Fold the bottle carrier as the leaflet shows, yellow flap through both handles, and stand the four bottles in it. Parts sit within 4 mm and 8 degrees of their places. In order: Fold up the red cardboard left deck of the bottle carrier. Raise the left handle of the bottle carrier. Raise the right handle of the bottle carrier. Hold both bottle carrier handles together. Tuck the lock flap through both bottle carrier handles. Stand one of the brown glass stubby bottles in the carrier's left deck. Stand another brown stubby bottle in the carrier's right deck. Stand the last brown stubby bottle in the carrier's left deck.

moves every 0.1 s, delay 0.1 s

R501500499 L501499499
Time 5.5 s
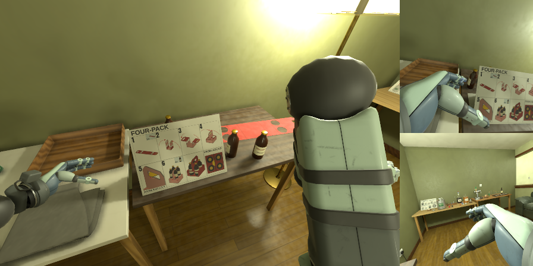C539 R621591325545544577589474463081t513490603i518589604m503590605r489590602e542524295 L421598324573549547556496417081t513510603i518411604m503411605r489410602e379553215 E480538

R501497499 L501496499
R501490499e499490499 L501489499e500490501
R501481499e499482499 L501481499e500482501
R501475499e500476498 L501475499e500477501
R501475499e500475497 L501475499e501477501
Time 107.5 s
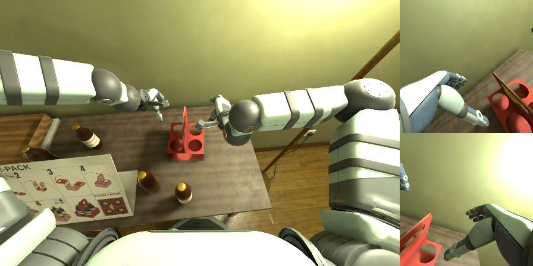C558 R510612341464585539529470591081t513491604i517587605m504588605r489588602e572549300 L465613346523597510516506401081t512509604i518413605m503412605r489412602e417524281 E500557

R505497500487525503500e455457491 L492496494500473495500
R505497500484529503500e457464488 L490495494500468494500
R504496500484530504500e462470486 L488495494500466494500
R503497500486526503500e469478487 L489496495500470495500
R502498500489518502500e478485489 L493497496501478496500
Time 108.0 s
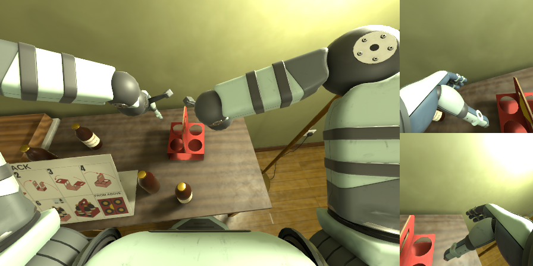C558 R513610342476592532569493572081t513491604i517587605m504588605r489588602e552531294 L460611344524595521563502422081t512509604i518413605m503412605r489412602e429520283 E500557

R501498499493511502500 L497498497500486498500
R501498499497505501500
L501499498500498500500
hold
hold
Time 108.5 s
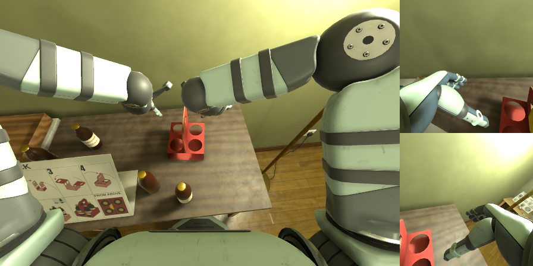C558 R513610342478594527579501562081t513491604i517587605m504588605r489588602e549529293 L458610343522594526575500434081t512509604i518413605m503412605r489412602e432519283 E500557

R500500498 L500499499
hold
hold
Lt500501500i500499500
Lm500499500r500499500
Lt500501499i500499499m500498500r500498500
Lt500501500
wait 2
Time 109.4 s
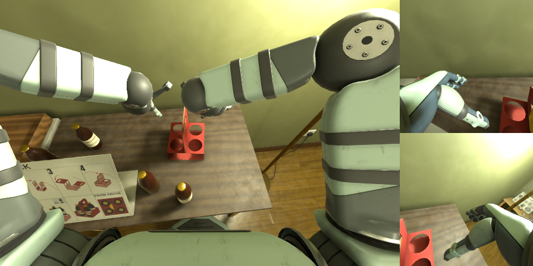C558 R513610342478594527578501562081t513491604i517587605m504588605r489588602e549529293 L458610343522594526575500434081t512511603i518415605m503410605r489410602e432519283 E500557

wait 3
B500505499
B499515496
B499527492
B498538489
B498547487
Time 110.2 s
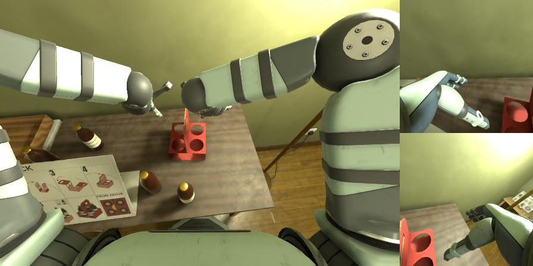C558 R512610342478594527578501562081t513491604i517587605m504588605r489588602e544529292 L457610343522594526575501434081t512511603i518415605m503410605r489410602e427519283 E500557

B498554485
B498559484
B498561483
B498560483
B498557484
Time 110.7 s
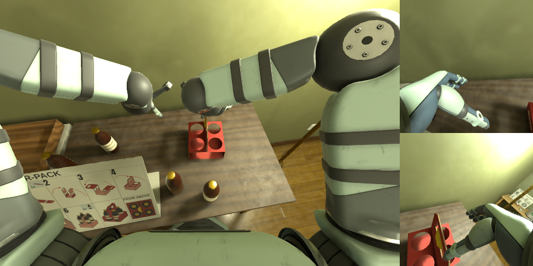C558 R513610342478594527578501562081t513491604i517587605m504588605r489588602e546529293 L458610343522594526575500434081t512511603i518415605m503410605r489410602e429519284 E500557

B498552485
B499545487
B499536490
B499526493
B499514496
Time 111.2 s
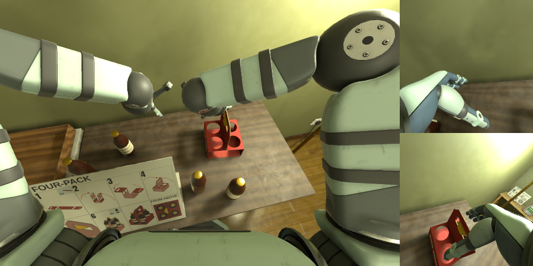C558 R514610342478594527578500562081t513491604i517587605m504588605r489588602e550529293 L459610343523594526575500434081t512511603i518415605m503410605r489410602e433519283 E500557

hold
hold
hold
hold
hold
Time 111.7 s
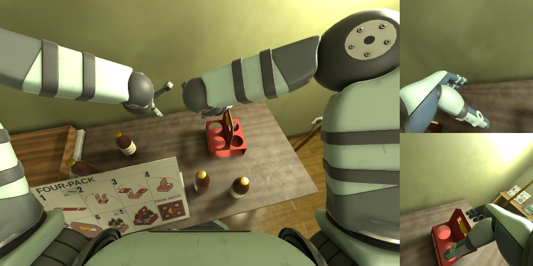C558 R513610342478594527578501562081t513491604i517587605m504588605r489588602e548529293 L458610343522594526575500434081t512511603i518415605m503410605r489410602e431519283 E500557

hold
hold
hold
hold
R505497497500497501500 L497502498500504499500t500498500i500498499m500502500r500502500
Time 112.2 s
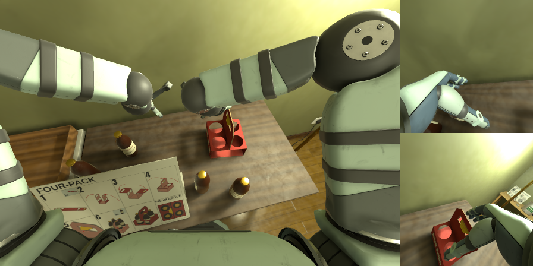C558 R513610342478594527578501562081t513491604i517587605m504588605r489588602e549529293 L458610343522594526575500434081t512511603i518415605m503410605r489410602e432519283 E500557

R509494495500492501500e517490493 L489505497500509498500
R516490490500485502500e535482486 L478511496501518497500
R523485485500478503500 L469516494501526495500
R527483482500474504500 L463519492501530494500e418533464
R528485480500471504500 L462520493501532494500t500500501e428538457
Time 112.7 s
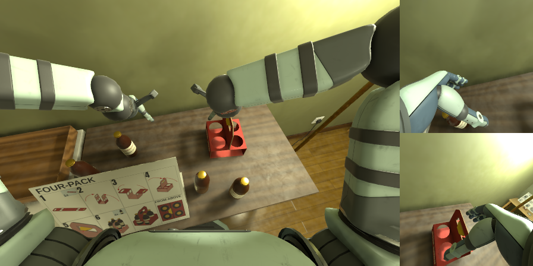C558 R521605338469593520560503580081t513491604i517587605m504588605r489588602e571522285 L448615342534592518553496415081t512509603i518416606m503412605r489412602e403528273 E500557

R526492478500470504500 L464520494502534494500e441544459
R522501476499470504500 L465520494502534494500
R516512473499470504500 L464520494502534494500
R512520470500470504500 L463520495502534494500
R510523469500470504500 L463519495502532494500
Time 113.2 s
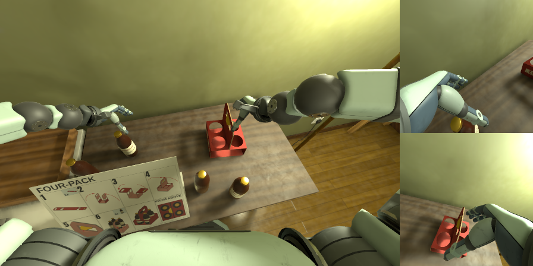C558 R530606325457590499511506599081t513491604i517587605m504588605r489588602e608538271 L429626339548587495496496400081t512509604i518416606m503412605r489412602e382548260 E500557

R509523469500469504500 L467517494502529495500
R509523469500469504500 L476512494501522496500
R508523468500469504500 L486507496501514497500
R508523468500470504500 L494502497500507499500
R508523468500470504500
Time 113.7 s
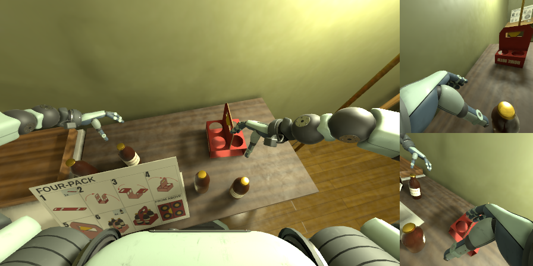C558 R534618308458587475457505590081t513491604i517587605m504588605r489588602e622557258 L416633337549584477458500409081t512508604i518416606m503412605r489412602e383554265 E500557

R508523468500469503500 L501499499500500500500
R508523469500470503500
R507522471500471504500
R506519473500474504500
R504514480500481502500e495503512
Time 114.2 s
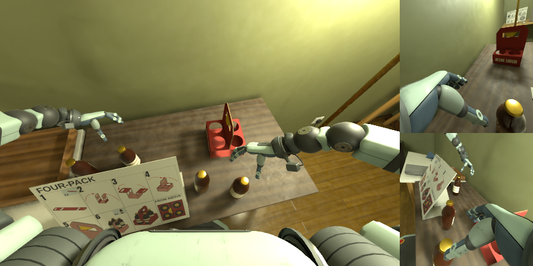C558 R539630292471584455417501556081t513491604i517587605m504588605r489588602e622561259 L415633337549584477457500410081t512508604i518416606m503412605r489412602e383554266 E500557

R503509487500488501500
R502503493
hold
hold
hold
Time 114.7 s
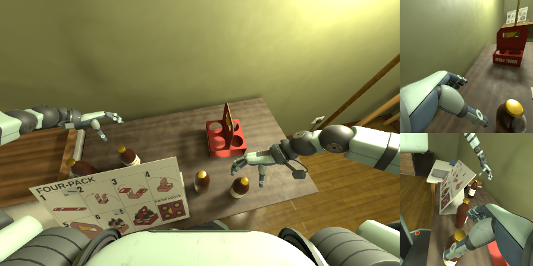C558 R540633287476584451410499543081t513491604i517587605m504588605r489588602e622562260 L416633337549584477457500410081t512508604i518416606m503412605r489412602e383554266 E500557

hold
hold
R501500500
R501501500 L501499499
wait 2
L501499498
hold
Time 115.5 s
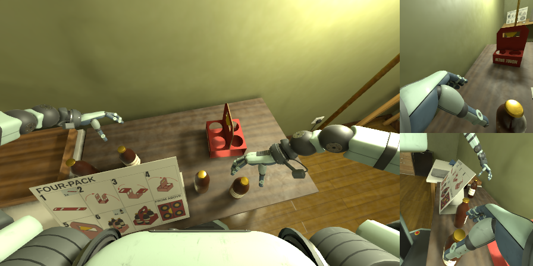C558 R540633287476584451410500543081t513491604i517587605m504588605r489588602e622562261 L416633337549584477457500410081t512508604i518416606m503412605r489412602e383554266 E500557

L502499496500502500500
L503499493500505500500
L508499486500511500500
L513499476500519500500
L517499469500524500500
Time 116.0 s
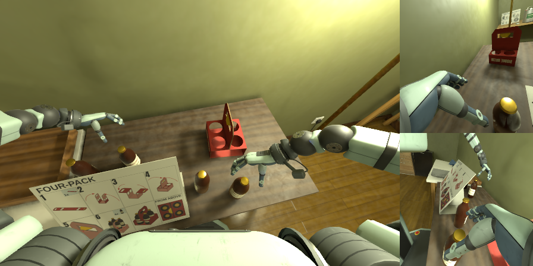C558 R540633287476584451410500543081t513491604i517587605m504588605r489588602e622562261 L418633333546584471447500415081t512508604i518416606m503412605r489412602e384553267 E500557

L518498467501525500500
L515498472501522500500
L510499481500515500500
L506499489499508500500
hold
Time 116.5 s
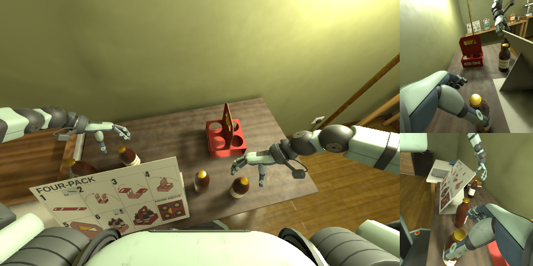C558 R540633287476584451410500543081t513491604i517587605m504588605r489588602e621562261 L424633319533584457421500439081t512508604i518416606m503412605r489412602e387548270 E500557

L500500498500501500500
hold
hold
R500505499 L501505499
R500512500 L501512499
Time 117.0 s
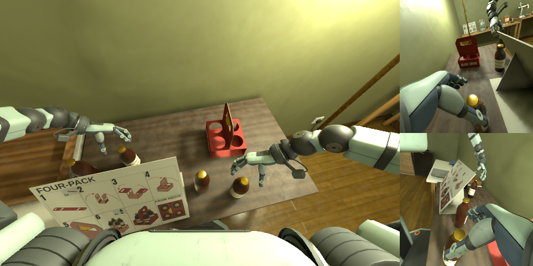C558 R540633287476584451410500543081t513491604i517587605m504588605r489588602e621562261 L424633318532584456420500441081t512508604i518416606m503412605r489412602e387548270 E500557

R500521501 L500521500
R500526502t500501500i500497501m500498500r500499500 L500526500t500498500i500498499m500502500r500502500
R500527501499499500500t500501500m499500500r500497500 L500528499t500495501m500501500r500503500
R500526500t500507502i500494501m500497500 L500527499t500489502i500501500m500503500
R501525499t500502501i500499500m500498500 L500525499t500500501i500498499m500502500
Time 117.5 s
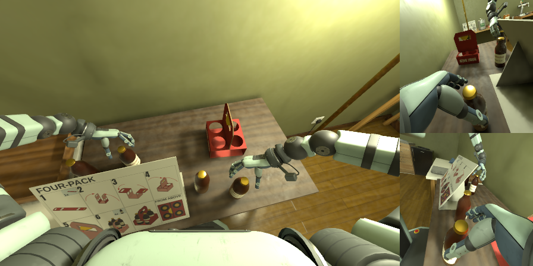C558 R540645288477583450409500542081t513492604i517585605m503587605r489586602e618565268 L425645319532584456420500441077t513505604i517418606m503413605r489414602e388557275 E500557

R501523499 L500523499
R501518499 L500518499
R500513499i500501500 L500513498
R500507499
L500502498i500495498
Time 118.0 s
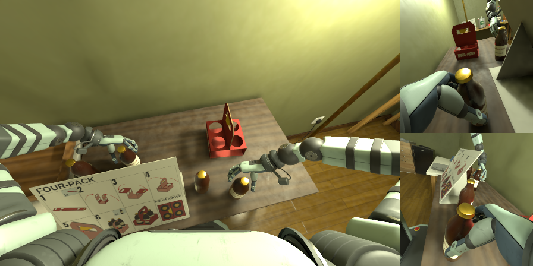C558 R540655288477583450409500542078t513494605i517584605m503585605r489585602e616569272 L425655319533584456420500441076t513505604i517418606m503415605r489415602e389563278 E500557

hold
Rt500501500i500498500m500498500r500499500 Lt500498500i500494498m500502500r500503500
Rt500504500i500495500m500495500r500496500 L500499499t500495500m500505500r500506500
Rt500504500m500495500r500496500 Lt500495500i500496499m500505500r500506500
Rt500504500i500496500m500495500r500496500 Lt500495500m500505500r500506500
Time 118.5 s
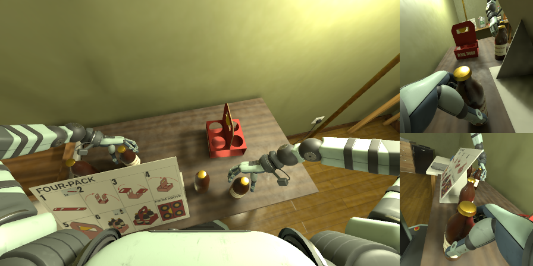C558 R540655288477583450409500542072t513497605i517581606m503582605r489583602e616569272 L425656319533584456420500440073t513502605i517415606m503418605r489419602e389563278 E500557

Rt500504500i500496500m500495500r500496500 Lt500495500m500505500r500506500
Ri500496500m500495500r500496500 Lt500495500m500505500r500506500
Rt500503500i500496500m500495500r500496500 Lt500495500m500501500r500506500
Rt500503500i500496500m500495500r500495500 Lt500495500r500505500
Rt500503500i500496500m500495500r500495500 Lt500496500r500505500
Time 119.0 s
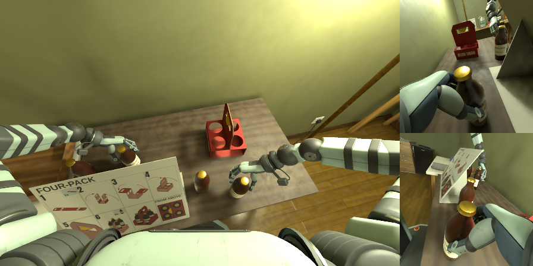C558 R540655288477583450409500542060t513502605i517574605m503574605r489577602e616569272 L425656319533584456420500440065t513495605i517413605m503423605r489428602e389563278 E500557

Rt500498500i500496500m500495500r500495500 Lt500496500r500505500
Rt499500500i501500500m500499500r500495500 Li500503501m500502500r500493500
Rt500510500i500496500m500498500r500495500 Lt501487499i500508502m500505500
Rt501521499i500490499m500495499 Lt501478497i500513503m500508500r500494500
Rt502526498i500486499m500493499 Lt501477496i500512502
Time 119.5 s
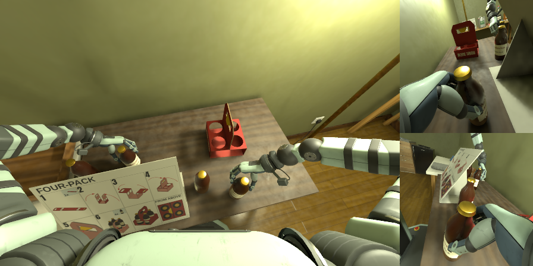C558 R540655288477583450409500542055t512504605i518572605m503571605r489568602e616569272 L425656319533584456420500440056t513490604i517419607m503422605r489423602e389563278 E500557

Rt502524498m500492499 Lt501477496i500510501m500512499r500504500
Rt502525497i499485498m500490498r500498500 Lm500513499
hold
Lt501477495r500502500
Ri500485499m501491499 Lt501476495r501500500
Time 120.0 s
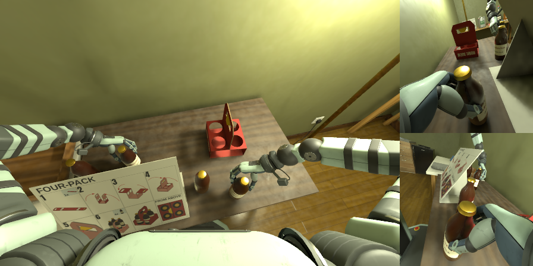C558 R540655288477583450409500542054t513504605i517571605m503570605r489566602e616569272 L425656319533584456420500440055t513490605i517422607m503423605r489427602e389563278 E500557

R500498499 L501498499
R500493499 L501493499
R501485500501501500500 L502486500
R503473505501504500500 L507476502500498500500
R506463512500508500500 L515470505500496500500
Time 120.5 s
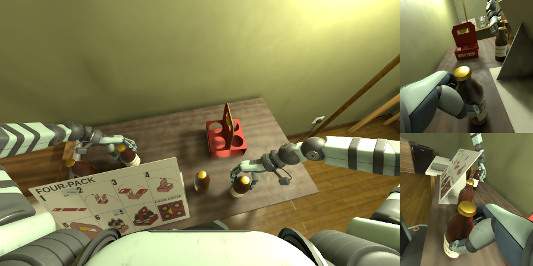C558 R540650289476584451410500544054t512504605i518572605m503571605r489566602e618566268 L426651319533584456420500440055t512489605i517421607m503423605r490427602e389559276 E500557

R512459524500514500500 L528472511500493500500r499501500e500487496
R517461534500520500500 L540478517501490500500
R520463542500525500500 L548484521501488500500
R520465545500527500500 L551487523500487499500
R520464545500527500500 L552488523500487499500
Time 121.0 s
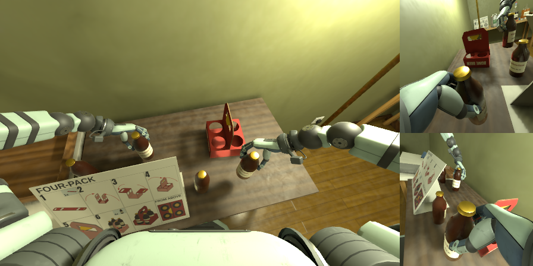C558 R548631308460584463433500574054t512505605i518572605m503571606r489566602e623563256 L446641328540584463432500426055t512489605i517421607m503423605r489427602e391554278 E500557

R518466543500527500500 L552488522501487500500
R512474543501527500500 L552487522501487500500
R504487541501526500500e495497513 L552487521501487500500
R493503539500525500500e490496525 L552487522500486500500t503477496m501513499
R485517535500523500500 L551487523500486499500
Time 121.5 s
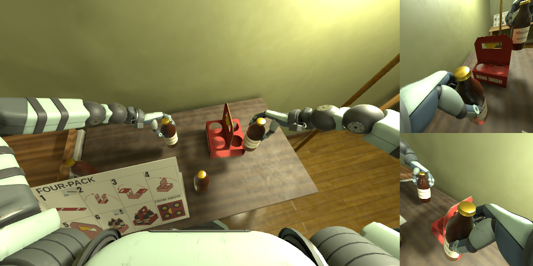C558 R551622331447584486474500597054t512505605i518572605m503571606r489566602e622561258 L474636340547584473452500412055t512489605i517421607m503423605r489427602e402552289 E500557

R483523526501517500500t504524497 L551488522501487499500
R485522515501511500500 L551487522501487500500
R491517505 L551486521501487500500r501499500
R496510499500502500500 L551486520501486500500
R498503498 L550488519501487500500e545502517
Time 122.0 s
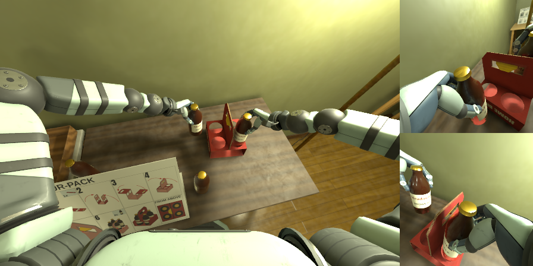C558 R546632339446584496492500600054t513505605i518572605m503571606r489566602e617562268 L501630352552584486474500403055t512489605i517421607m503423605r490426602e422549299 E500557

L546491518501488500500r500501500
L534499514500491500500
L522505509500495500500
L510508503
L503506500501499499500
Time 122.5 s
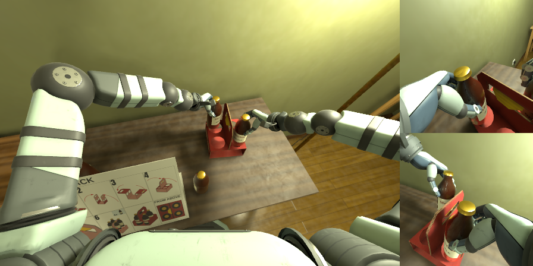C558 R545633339446584496492500600054t513505605i518572605m503571606r489566602e616562269 L518632358554584492487499401055t513489605i517421607m503423606r490427602e438553304 E500557

hold
hold
hold
R500498498
hold
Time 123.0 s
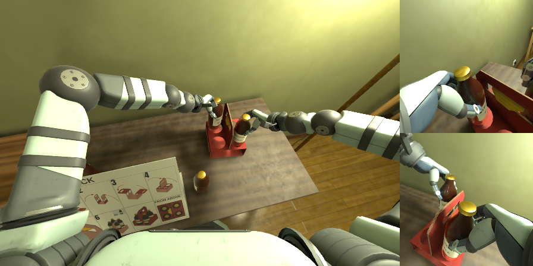C558 R545633339446584496492500600054t513505605i518572605m503571606r489566602e616562269 L519633359554584493487500401055t513489605i517421607m503423606r490427602e439554304 E500557

hold
R498497498 L497497498
R498497497 L496497498
R498497497
hold
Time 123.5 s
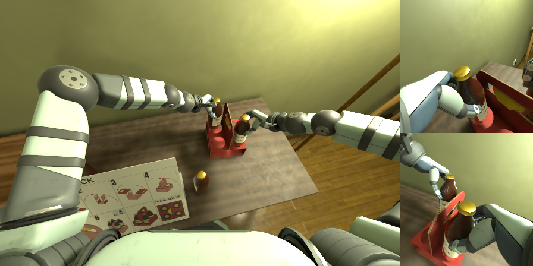C558 R545633339446584496492500600054t513505605i518572605m503571606r489566602e617562269 L518633359554584493487500401055t513489605i517421607m503423605r490427602e438554304 E500557

hold
hold
R498498499501500500500 L500498497
R497499500501500499500 L501499496
R497500500501500499500 L502500495500500499500
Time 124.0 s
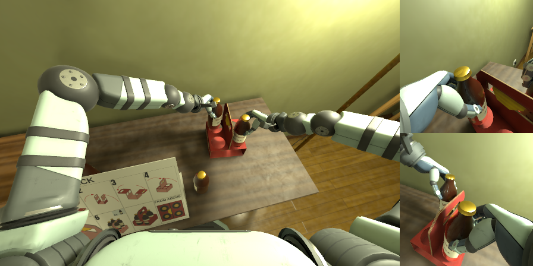C558 R544633339446584496492499600054t513504605i518572605m503571606r489566602e616562269 L518633358554584493487500401055t513489605i517421607m503423605r490427602e439554304 E500557

R498500500501500499500 L502501495
R498500500501500499500 L502501495
R498500500 L501501496
R498501499 L500501497
R499502498501500500500 L499502498
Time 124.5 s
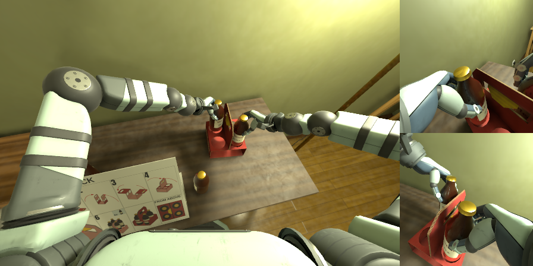C558 R544635340447585497492499600054t513505605i518572605m503571606r489566602e615562271 L520635357555583493487500401055t513489605i517421607m503423605r490427602e439555304 E500557

R499502498 L498502498
R499502498 L498502498
R499501499 L498501498
R499501498 L499501498
R499501498 L499501499
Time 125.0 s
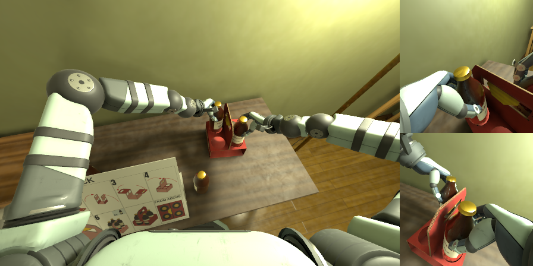C558 R544637340447585498492498600054t513504605i518572605m503571606r489566602e615563271 L520637357555583493487500401055t513489605i517421607m503423605r490427602e440556305 E500557

R499501498 L499501499
hold
hold
hold
R499502498 L498502498500500499500
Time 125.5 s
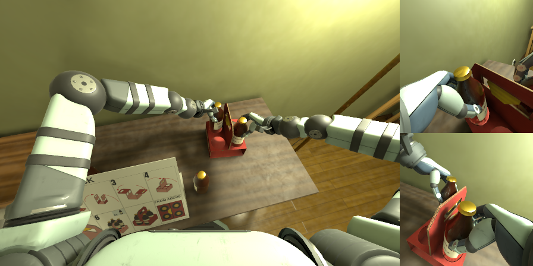C558 R543638340447585498492498600054t513504605i518572605m503571606r489566602e615564271 L520638357555583493487500401055t513489605i517421607m503423605r490427602e440557305 E500557

R500508498 L498508498
R500516498 L499515498
R500520499 L500519498500500500500
R500523498 L500522498500500501500
R500521498 L500521499500500501500
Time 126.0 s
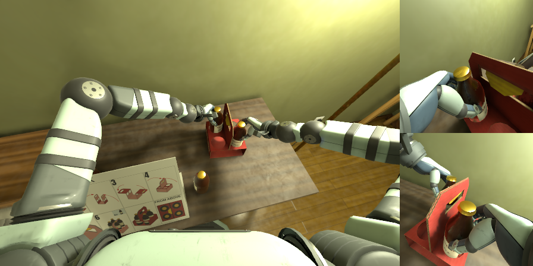C558 R544646340447585498492498600054t513504605i518572605m503571606r489566602e614566273 L520646357555583492487499401055t513489605i517421607m503423606r490427602e441562306 E500557

R500517498 L500517498500500501500
R500513498 L500513498
R499508498 L499508499
R499505498t501519499i499488499m500493499 L499505498t502482497i499506501m501510499
R499502498t500506500i500496500m500498500 L499501498t500494500i500502501m501503500
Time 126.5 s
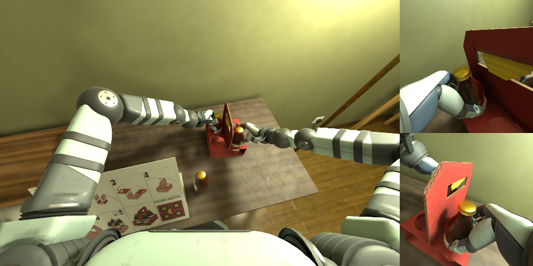C558 R544655340447585498492498600054t513504605i518572605m503571606r489566602e612571277 L521655357554584492487499401055t513489605i517421607m503423605r490427602e444569306 E500557

Rt500499500i500501500m500501500 Lt500501500i501500500m500499500r500499500
R499500498499500499500r500501500 Li501500500
Ri500501500m500501500r500502500 Li500501500m500499500r500498500
Rt500499500 Lt500499500i500499500m500498500r500498500
Rt500497500i500503500m500503500r500504500 Lt500501500i500496499m500496500r500496500
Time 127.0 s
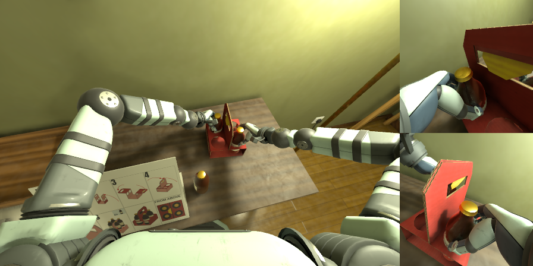C558 R544655340448585497492498600059t513502604i518574605m503573606r489568602e612571277 L521655357554584492487499401060t512493605i517420607m503421606r490425602e445569307 E500557

Rt500495500i500506500m500507500r500507500 Lt500504500i500493498m500496500r500495500
Rt500497500i500505500r500510500 Lt500507500i500492498m500498500
Rt500499500i500502500r500509500 Lt500507500i500491497m500501500
Rt500501500m500501500 Li500495499
Li500499500m500503500
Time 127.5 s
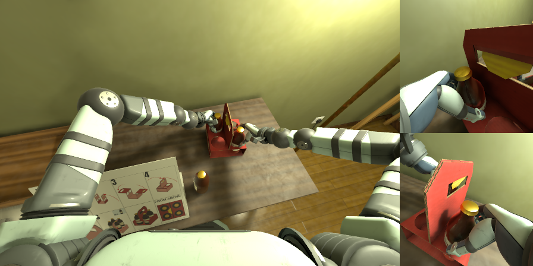C558 R544655340448585497492499600068t513498604i518579605m503580606r489579602e612571277 L521655357554584492487499401074t512501605i518410604m503419606r490420602e445569307 E500557

Li500502501
Lt500499500i500502501
Li500503501
Li500503501
Li500503501
hold
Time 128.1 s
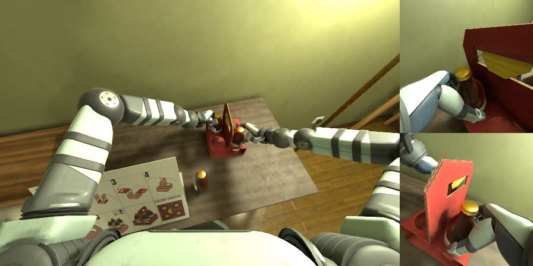C558 R544655340448585497492499600068t513499604i518579605m503580606r489580602e612571277 L521655357554584492487499401070t512500605i517414605m503421606r490420602e445569307 E500557

R499499500 Li500503500
Li500503500
hold
Li500502500
Li500502500
R500495499 L498495499i500502500
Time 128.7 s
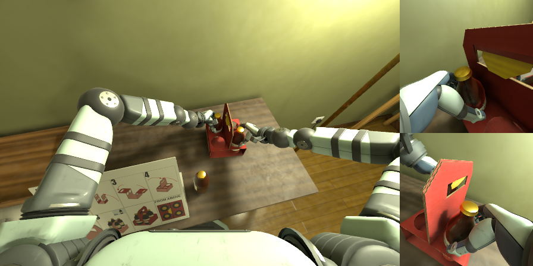C558 R544655340448585497492499600068t513499604i518579605m503580606r489580602e612571278 L521655357554584492487499401067t512500605i517419606m503421606r490420602e445569307 E500557

R501490499 L497489499
R502480499e505494493 L496478500
R504468499 L494466500
R505459498 L491458499
R504456497500499500500 L487457497500501500500e483472494
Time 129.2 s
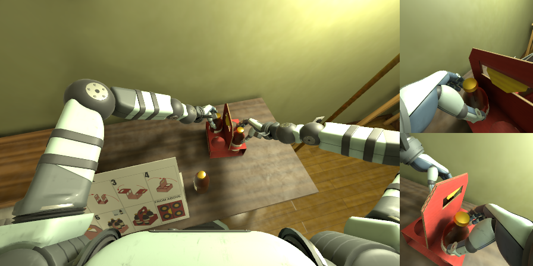C558 R546643340448585497492498600068t513499604i518579605m503580606r489580602e615566272 L519642357554584492487499401067t512500605i517420606m503421606r490420602e441559306 E500557

R500454494500497500500t500496500i500504500m500504500r500504500 L478463494500502500500t500505500i500496500m500495500r500495500e473476491
R493452490500493500500t500493500i500507500m500507500r500507500 L465474489500504500500t500508499i500493499m500492499r500493500
R486450485500488500500t500493499i500507499m500507499r500507500 L453484483500506500500t500507499i500493499m500493500r500493500
R480449481499484500500 L444490479500508500500m500496500
R476455476499483500500m500502500 L441493477499509500500
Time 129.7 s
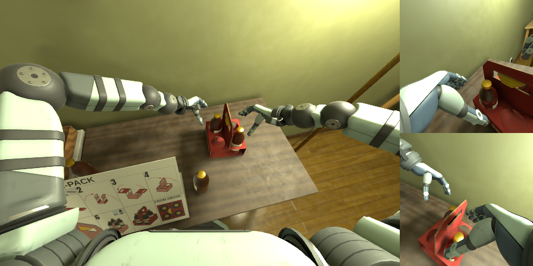C558 R542618335448585489477499597081t513492604i518585606m503587605r489587603e618556265 L499630351553584488479499402081t512508604i517412605m503413605r490413602e420549298 E500557

R473466473499483500500 L441494477499508500500
R470485470499482500500 L441494476500508499500
R467505467500482500500 L441494476500508499500
R464520464500482501500 L441494477500509500500e459501463
R463527462499483501500e488508523 L441493478500509500500e463504462
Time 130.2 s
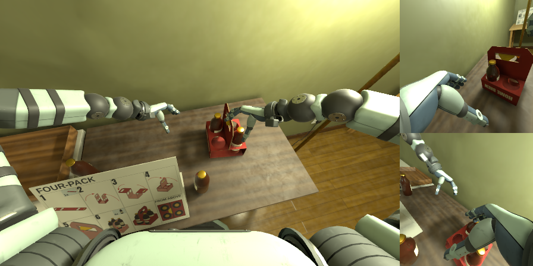C558 R526614319455585473448499585081t513491604i518584606m503588605r489588603e615552269 L469627340551584481465500406081t512508604i517412605m503413605r490412602e396547281 E500557

R463529461499483501500 L442494477499509500500e467505461
R463529461500482500500 L442494476499508500500
R464528463500483500500 L442494476500508500500
R466527465500484501500 L442494477500508500500
R473522471499487501500 L441494478500508500500
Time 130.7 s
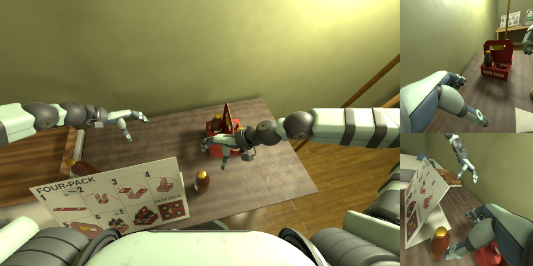C558 R508629299465584459424500565081t513491604i518584606m503588605r489588603e605557285 L438624328548584473451500413081t512508604i517412605m503413605r490412602e382550260 E500557

R482515480499491500500 L442493478500509501500
R491507489500495500500 L442493477500509501500
R497502495 L442494477499508501500
R501500498 L442496477499508501500
L442497477500508501500
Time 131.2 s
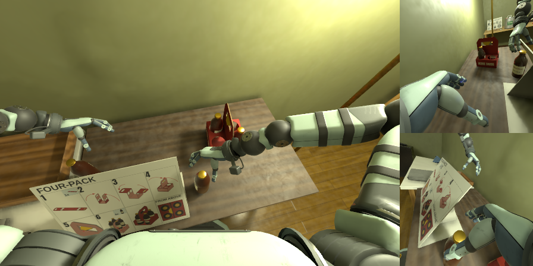C558 R502633293469584456418500558081t513491604i518584606m503588605r489588603e599559290 L407622317544583466439500421081t512508604i517412605m503413605r490412602e379550251 E500557

L443498478500508501500
L444499478500508501500
L453504481500507501500
L467510486500505501500
L481516491
